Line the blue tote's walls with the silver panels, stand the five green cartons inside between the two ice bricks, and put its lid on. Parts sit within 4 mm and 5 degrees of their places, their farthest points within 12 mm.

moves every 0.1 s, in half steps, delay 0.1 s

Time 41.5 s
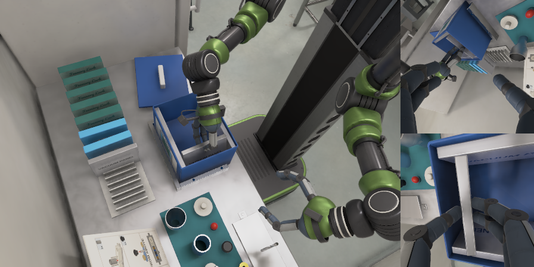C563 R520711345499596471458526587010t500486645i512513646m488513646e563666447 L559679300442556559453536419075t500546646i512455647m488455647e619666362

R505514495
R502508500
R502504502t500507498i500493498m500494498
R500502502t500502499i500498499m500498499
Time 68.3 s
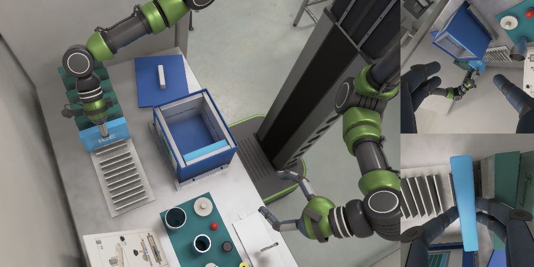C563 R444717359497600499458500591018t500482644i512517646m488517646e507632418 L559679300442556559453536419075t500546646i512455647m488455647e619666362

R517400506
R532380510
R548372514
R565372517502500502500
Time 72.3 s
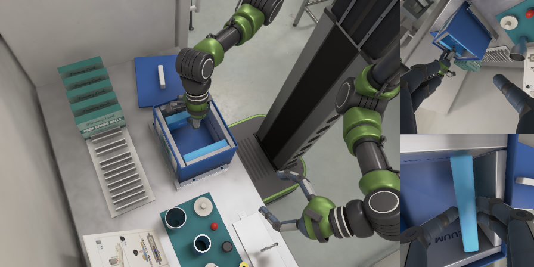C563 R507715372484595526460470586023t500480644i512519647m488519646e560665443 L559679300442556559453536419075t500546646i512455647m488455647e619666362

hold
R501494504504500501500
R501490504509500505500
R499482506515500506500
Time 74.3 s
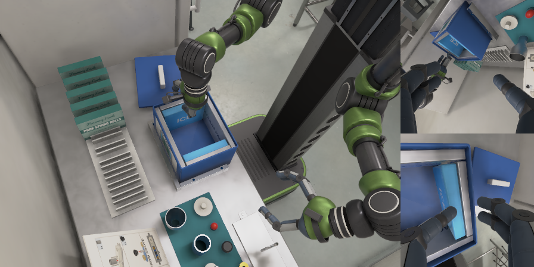C563 R502702379477589539462455581030t500476646i512523647m488523646e558664440 L559679300442556559453536419075t500546646i512455647m488455647e619666362

R398486550488498498500
R387498556486498498500
R379504559484500498500
R377508559484500498500
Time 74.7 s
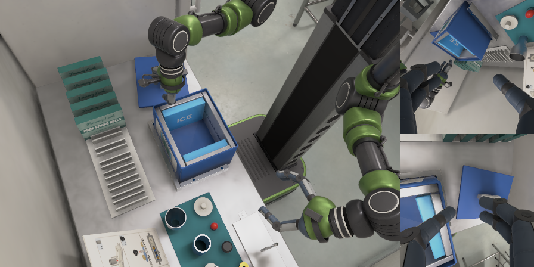C563 R485700386479592532461462584033t500474646i512525647m488525647e553663440 L559679300442556559453536419075t500546646i512455647m488455647e619666362

R377512559484498498500
R379514559484498498500
R379514559484498498500
R379514559484498498500
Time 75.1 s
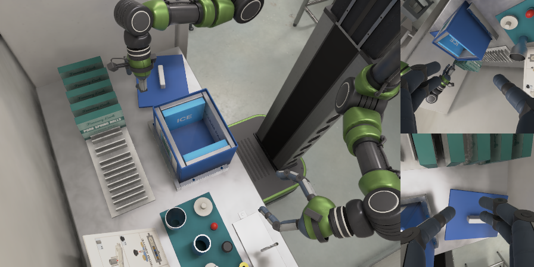C563 R464702396480595523460471587033t500474646i512525647m488525647e543661440 L559679300442556559453536419075t500546646i512455647m488455647e619666362

R379512559484498498500
R379512559486498498500
R379512559484500498500
R379514559484498498500
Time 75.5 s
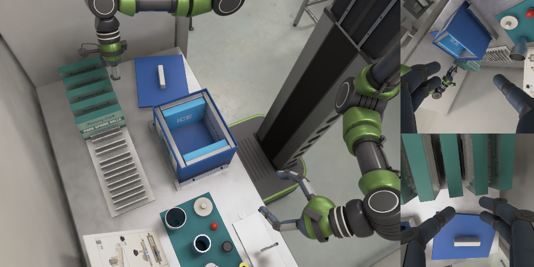C563 R443705405482597514458480589033t500474646i512525647m488525647e529656441 L559679300442556559453536419075t500546646i512455647m488455647e619666362

R385514556484498498500
R392510551486498498500
R415508542490500499500
R440504530492500499500
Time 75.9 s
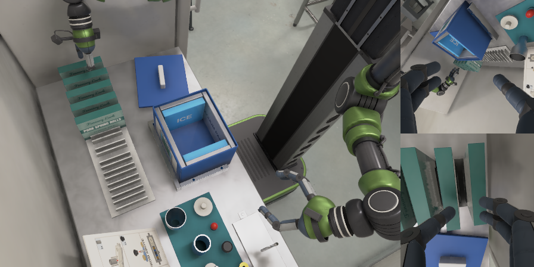C563 R423707414484599504457489590033t500474646i512525647m488525647e512645444 L559679300442556559453536419075t500546646i512455647m488455647e619666362

R468502516
hold
R500498502
hold
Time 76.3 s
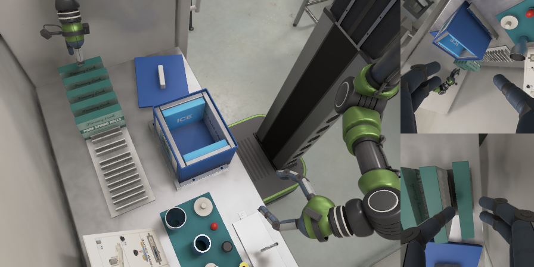C563 R417708417484599502457492590033t500474646i512525647m488525647e503638446 L559679301442556559453536419075t500546646i512455647m488455647e619666362

hold
hold
hold
hold
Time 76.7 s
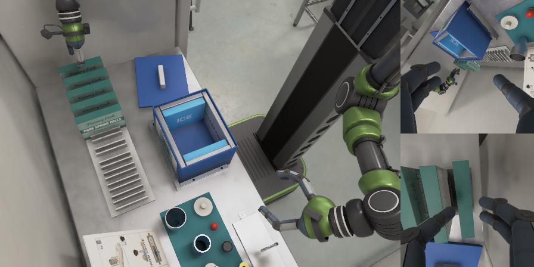C563 R417708417484599502457492590033t500474646i512525647m488525647e503638446 L559679300442556559453536419075t500546646i512455647m488455647e619666362

R504498499
R504498497
hold
hold
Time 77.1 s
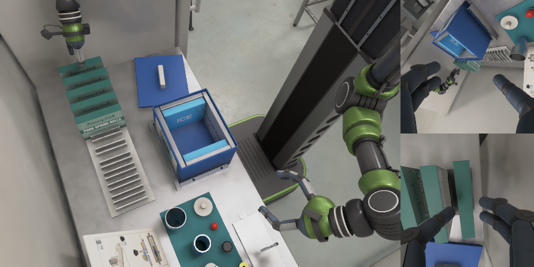C563 R417708416484599502457492590033t500474646i512525647m488525647e503638446 L559679300442556559453536419075t500546646i512455647m488455647e619666362

hold
R502508502
R502520502
R502534502
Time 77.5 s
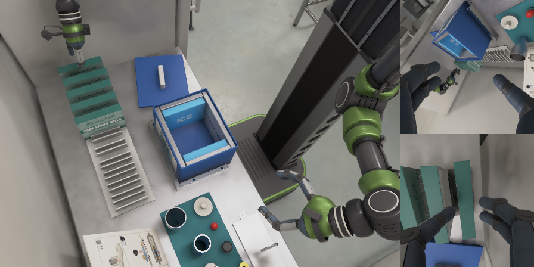C563 R417709416484599502457492590033t500474646i512525647m488525647e503638445 L559679300442556559453536419075t500546646i512455647m488455647e619666362

R502540502500500502500
R502538502
R502532500t500504500i500495500m500496500
R502522500t500505500m500495500
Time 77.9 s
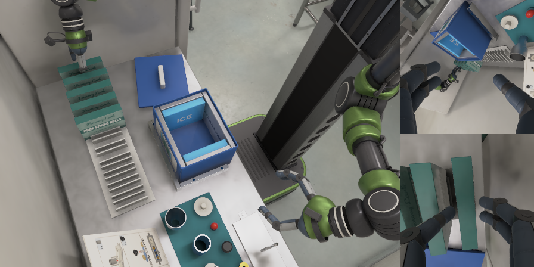C563 R417716417484599502457491590033t500474646i512525647m488525647e502637445 L559679300442556559453536419075t500546646i512455647m488455647e619666362

R504512497t500505500i500494500
R504504499t500505500i500494500m500495500
R504500499t500501500i500494500m500495500
Rt500501500i500498500m500499500
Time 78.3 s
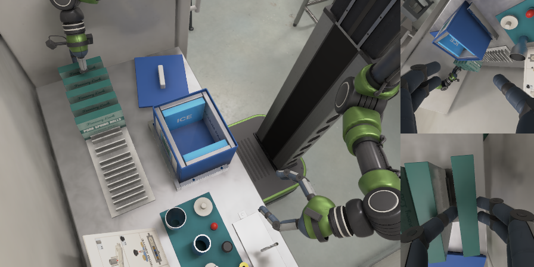C563 R417718416483599502457491590023t500479646i512520647m488520647e501635445 L559679300442556559453536419075t500546646i512455647m488455647e619666362

Rt500506498i500495498m500496499
Rt500512495i500492496m500493497
Rt500515494i500489495m500490496
Ri500489496
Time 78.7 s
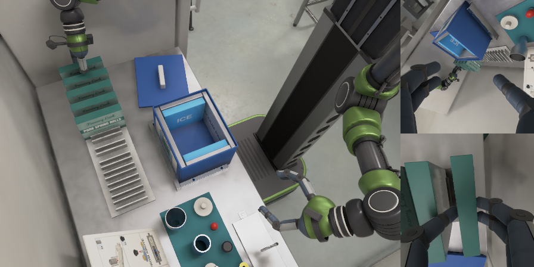C563 R417718416483599502457491590021t500481645i512519647m488519646e501635445 L559679300442556559453536419075t500546646i512455647m488455647e619666362

R502494502
R502480502m500490497
R502460502
R502430500
